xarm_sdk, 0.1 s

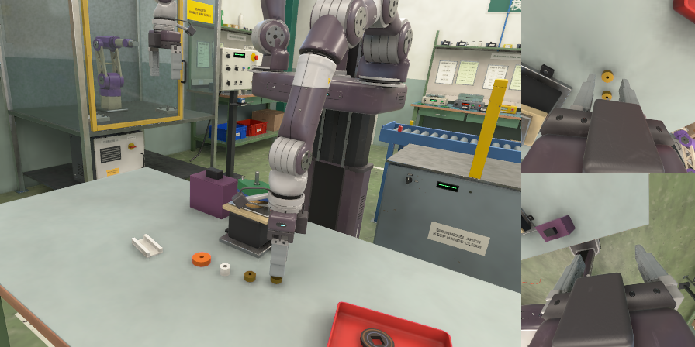R 325 -383 369, 0 -1 -100, 0 -100 1, 94. L 488 208 47, 0 0 -100, 87 50 0, 46. Base. Camera 1006 547 438, -75 -58 -31, -63 77 7
right.set_servo_cartesian([324.6, -383.5, 369.4, 179.5, 0.0, 0.0])
right.set_gripper_position(850)
left.set_servo_cartesian([487.9, 208.4, 47.4, 179.9, 0.3, 119.9])
left.set_gripper_position(416)
base.move(0.0, 0.0, 0.0)

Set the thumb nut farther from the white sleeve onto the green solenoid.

right.set_servo_cartesian([324.7, -383.5, 369.4, 179.5, 0.1, 0.0])
left.set_servo_cartesian([487.8, 208.5, 47.2, 179.7, 0.3, 120.1])
base.move(0.0, -0.1, 0.0)
